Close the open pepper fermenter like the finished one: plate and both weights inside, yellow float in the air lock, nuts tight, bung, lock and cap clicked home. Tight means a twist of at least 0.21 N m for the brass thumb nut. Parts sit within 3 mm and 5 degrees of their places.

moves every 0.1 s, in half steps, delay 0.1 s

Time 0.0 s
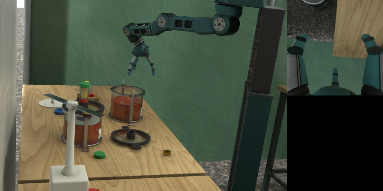C517 R506634824500600500401500516148t500416653i573542653m427542653e536556786

hold
R498500500500498500500
R490502497500492502500
R475506490499482504500
R462510484499472506500
R451512475499460506500e486540470
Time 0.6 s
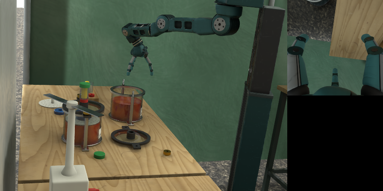C517 R500635822497600499400497499148t500416653i573542653m427542653e535560783

R442512467499450506500e486548460
R439512459499444506500e486554456
R444510453501442504500e487560452
R451508448502440502500e493560448
R459506446502440500500
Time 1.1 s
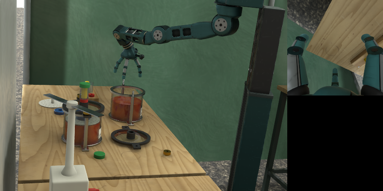C517 R486638811495600497413494452148t500416653i573542653m427542653e531575771

R469502447504444499500
R479502450505452497500
R488500458505460495500
R492498469505468495500
R497500479503478496500
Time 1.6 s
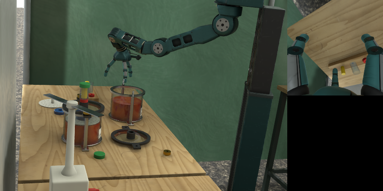C517 R481638799500600499441499419148t500416653i573542653m427542653e531587759

R500500488
R501500496500498500500
hold
hold
R492500483500490500500t500504500i496498500m504498500
R481500463500478500500t500510500i492495500m508495500
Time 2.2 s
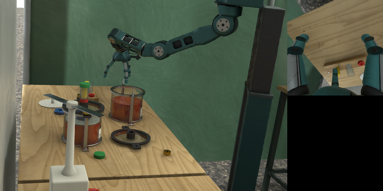C517 R481638797500600500445500416148t500416653i573542653m427542653e531589757

R467502435500462500500t500512500i490494500m510494500
R456504411500448500500t500510500i491495500m509495500
R451504394500440500500t500507500i491495500m509495500
R450504388500438500500t500505500i491495500m509495500
R450502388498436500500t500505500i491495500m509495500
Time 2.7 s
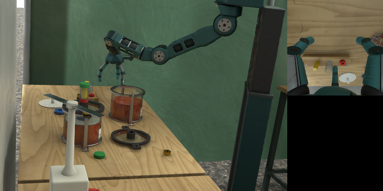C517 R470639775501600500487500401118t500432653i558534653m442534653e530594743

R450502388498434500500t500506500i491495500m509495500
R452502386500434502500t500507500i490495500m510495500
R452502384500434502500t500508500i490494500m510494500
R454502384498434502500t500508500i490494500m510494500
R454500386498434502500t500508500i490494500m510494500
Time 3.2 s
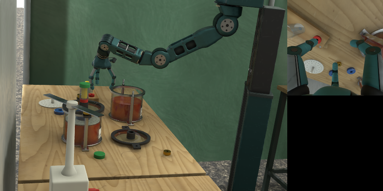C517 R455640740501600500554499416086t500443653i542524653m458524653e528593727

R457500391500438502500t500508500i490494500m510494500
R464500402500444502500t500509500i489494500m511494500
R475498426498456502500t500512500i489494500m511494500
R483498453498472502500t500512500i495497500m505497500
R491500478498486502500t500513500i496497500m504497500
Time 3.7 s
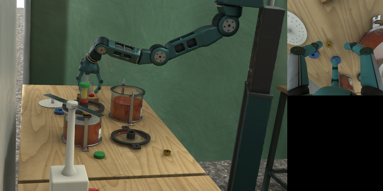C517 R446639718501600500585500447055t500457653i528516653m472516653e526587718

Rt500503499i497498499m503498499
Rt500510497i484491494m516491494
Rt500503500i499499500m501499500
Rt500503501
Rt500502500i501500500m499500500 B501500500
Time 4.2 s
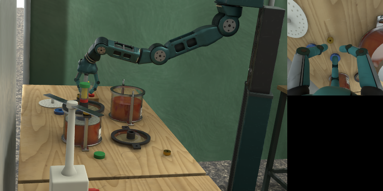C517 R445640716500600500587500450038t500469652i522513652m478513652e526587718

Rt500502500i503502501m497502501 B508500498
R500500500 B521500495
B536500492
B548500490
B555499488
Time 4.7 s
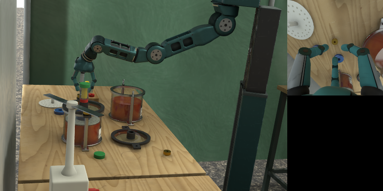C517 R435639721499600500586500449041t500471652i525514653m475514653e512587722

B558499487
B556499489
B550500491
B540500492
B526500494
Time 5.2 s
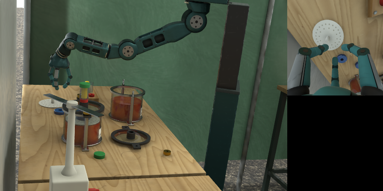C517 R403640735500600499584499445041t500471652i525514653m475514653e483587732

B511500496
hold
hold
hold
hold
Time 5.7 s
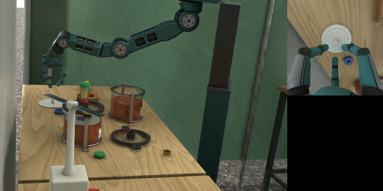C517 R401639737500600500583500444041t500471652i525514653m475514653e481587733

hold
hold
hold
hold
R502498500500492500500
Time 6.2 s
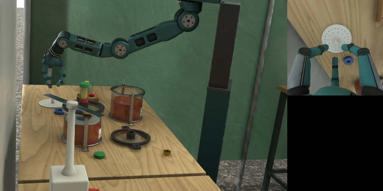C517 R401640737500600500583500445041t500471652i525514653m475514653e481587733

R500500500500480500500
R500500502500468500500
R502498502500458500500
R504504502500456500500
R506514502502462500500
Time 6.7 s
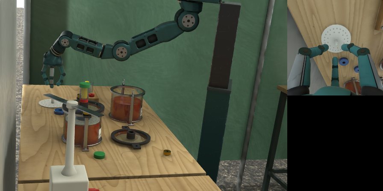C517 R401640737500600500596500473041t500471652i525514653m475514653e483591736

R504522502500476502500
R500528500500488500500
R498518500500496500500
hold
hold
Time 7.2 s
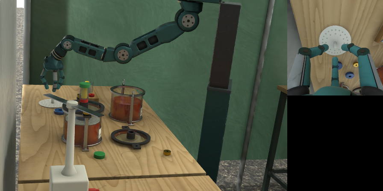C517 R401645737500600500599500485041t500471652i525514653m475514653e484593737

hold
R504524498t500502500i497498500m503498500
R504548494t500504500i495497500m505497500
R502552494t500504500
R500540496t500504501i495497500m505497500
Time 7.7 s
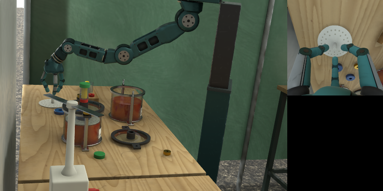C517 R402652736500600500599500484033t500474652i521512653m479512653e485595736

R500530498t500504501i495497500m505497500
R502520498498500500500t500505500i495497500m505497500
R500508500t500506500i495497500m505497500
Rt500506500i495497500m505497500
R500500500t500506500i495497500m505497500
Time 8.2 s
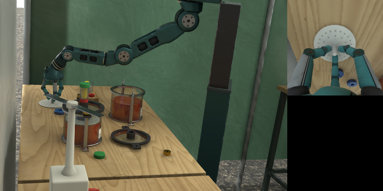C517 R402657736500600500599500484019t500481653i515508653m485509653e485594736

Rt500506499i495497499m505497499
Rt500502499i498499499m502499499
Rt500509495i488493493m512493493
Rt500517491i479488486m521488486
Rt500522487i473485480m527485480
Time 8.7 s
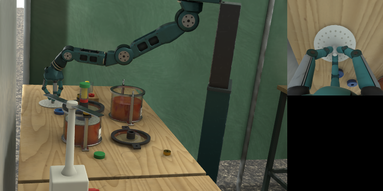C517 R402657736500600499599500484010t500486652i511506652m489506652e485595736

Rt500521488
R500496500
R500482500
R502468498500502500500
R513454485500510500500
R529448468500520500500
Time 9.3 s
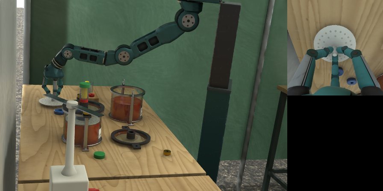C517 R403651735500600499598500481009t500486652i511506652m489506652e487596735

R544460451500532500500
R553474442502538498500
R546486449502532498500
R531494466500522500500
R515500485500512500500
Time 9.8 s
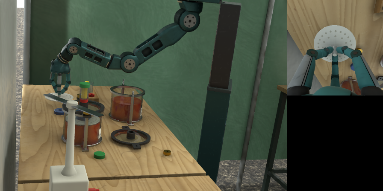C517 R414644723499600500590501457009t500486652i511506652m489506652e493603727

R504500496500504498500
hold
hold
hold
R500492500e500492500
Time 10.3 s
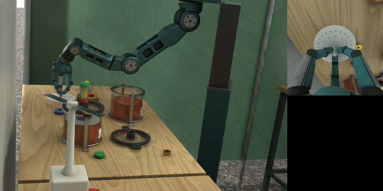C517 R415644721500600500589500453009t500486652i511506652m489506652e493603726

R500480502e500480500
R500466502e500466500
R500454500e500458500
R502446500e498456500
R502450500e500458500
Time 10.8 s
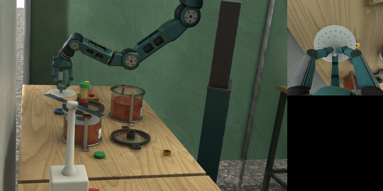C517 R415635722500600500589500453009t500486652i511506652m489506652e493594726

R500458500e500458500
R500458500e500458500
R500458500e500458500
R500460500e500458500
R500460500e500458500
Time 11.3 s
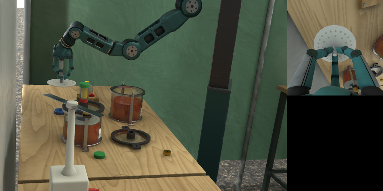C517 R415623722500600500589500454009t500486652i511506652m489506652e493582726

R500458500e500458500
R500458500e500458500
R500462500e502460500
R500472500e502462500
R500484500e502476500
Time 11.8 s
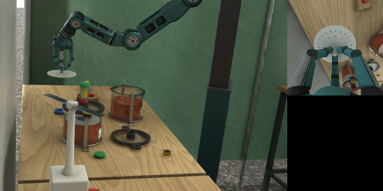C517 R415613722500600500589500454009t500486652i511506652m489506652e493571726

hold
hold
R500498500
hold
hold
